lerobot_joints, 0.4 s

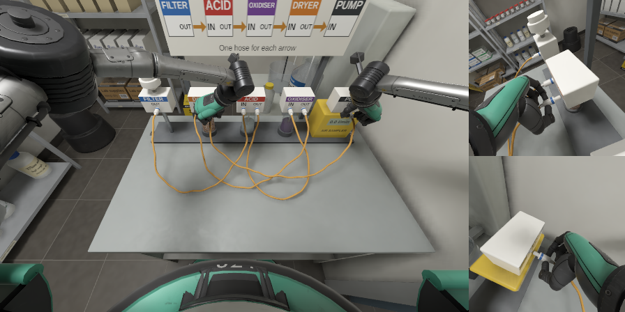R joints 99 60 -108 92 -127 82 -46, 571 -412 148, 32 6 -94, 3 -100 -5, 3, tips 19 33 106, 18 58 107, 7 46 62, -10 43 56, -22 42 51. L joints 103 8 -117 74 -103 96 -19, 570 89 147, 29 1 -96, 1 -100 0, 3, tips 19 -34 106, 19 -58 108, 7 -45 62, -10 -43 55, -22 -42 51. Torso joints 289. Base. Head 0 49. Camera 112 0 535, 60 0 -80, 0 -100 0
{"right_j1.pos": 98.9, "right_j2.pos": 60.1, "right_j3.pos": -108.1, "right_j4.pos": 92.1, "right_j5.pos": -126.9, "right_j6.pos": 81.6, "right_j7.pos": -45.7, "right_grip.pos": 4, "right_thumb_x.pos": 18.9, "right_thumb_y.pos": 33.3, "right_thumb_z.pos": 106.5, "right_index_x.pos": 18.4, "right_index_y.pos": 57.7, "right_index_z.pos": 107.5, "right_middle_x.pos": 6.6, "right_middle_y.pos": 45.5, "right_middle_z.pos": 61.9, "right_ring_x.pos": -10.1, "right_ring_y.pos": 43.5, "right_ring_z.pos": 55.6, "right_little_x.pos": -21.8, "right_little_y.pos": 41.8, "right_little_z.pos": 50.8, "left_j1.pos": 103.5, "left_j2.pos": 8.4, "left_j3.pos": -116.8, "left_j4.pos": 74.2, "left_j5.pos": -103.4, "left_j6.pos": 96.2, "left_j7.pos": -19.1, "left_grip.pos": 3, "left_thumb_x.pos": 18.7, "left_thumb_y.pos": -33.6, "left_thumb_z.pos": 106.3, "left_index_x.pos": 19.2, "left_index_y.pos": -58.0, "left_index_z.pos": 108.0, "left_middle_x.pos": 6.7, "left_middle_y.pos": -45.1, "left_middle_z.pos": 62.1, "left_ring_x.pos": -9.9, "left_ring_y.pos": -43.3, "left_ring_z.pos": 55.5, "left_little_x.pos": -22.1, "left_little_y.pos": -42.3, "left_little_z.pos": 51.0, "t1.pos": 289.1, "forward.pos": 0.0, "left.pos": 0.0, "turn_left.pos": 0.0, "pan.pos": 0.1, "tilt.pos": 48.8}

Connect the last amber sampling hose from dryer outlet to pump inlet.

{"right_j1.pos": 98.7, "right_j2.pos": 59.3, "right_j3.pos": -108.0, "right_j4.pos": 90.5, "right_j5.pos": -126.4, "right_j6.pos": 81.0, "right_j7.pos": -47.1, "right_grip.pos": 0, "right_thumb_x.pos": 19.2, "right_thumb_y.pos": 39.0, "right_thumb_z.pos": 103.7, "right_index_x.pos": 19.9, "right_index_y.pos": 50.4, "right_index_z.pos": 104.1, "right_middle_x.pos": 6.6, "right_middle_y.pos": 45.6, "right_middle_z.pos": 61.8, "right_ring_x.pos": -10.2, "right_ring_y.pos": 43.7, "right_ring_z.pos": 55.2, "right_little_x.pos": -21.0, "right_little_y.pos": 41.0, "right_little_z.pos": 51.6, "left_j1.pos": 103.3, "left_j2.pos": 8.2, "left_j3.pos": -116.8, "left_j4.pos": 73.1, "left_j5.pos": -103.4, "left_j6.pos": 95.8, "left_j7.pos": -20.6, "left_grip.pos": 0, "left_thumb_x.pos": 19.3, "left_thumb_y.pos": -41.1, "left_thumb_z.pos": 102.9, "left_index_x.pos": 20.1, "left_index_y.pos": -50.5, "left_index_z.pos": 104.1, "left_middle_x.pos": 6.7, "left_middle_y.pos": -45.2, "left_middle_z.pos": 62.0, "left_ring_x.pos": -10.0, "left_ring_y.pos": -43.5, "left_ring_z.pos": 55.3, "left_little_x.pos": -21.7, "left_little_y.pos": -42.3, "left_little_z.pos": 51.1, "t1.pos": 289.1, "forward.pos": 0.0, "left.pos": 0.0, "turn_left.pos": 0.0, "pan.pos": 0.0, "tilt.pos": 48.7}
